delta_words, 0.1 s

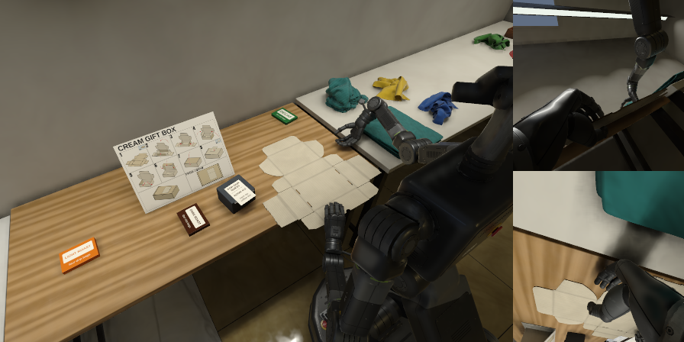R 362 887 1075, -95 24 -20, 26 97 -5, 36, tips 15 21 124, 21 72 125, 4 72 125, -12 73 122, -28 75 109. L 289 940 678, 16 26 95, -5 96 -26, 18, tips 15 -30 124, 21 -63 125, 4 -62 125, -12 -62 122, -28 -65 109. Base. Camera 943, -3 72 69, 100 4 0

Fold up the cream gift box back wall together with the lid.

R right 0 open 1t500500500i500500500m500500500r500499500l500500500 L right 0 close 8t500496500i500505500m500505500r500506500l500506500 B500500500
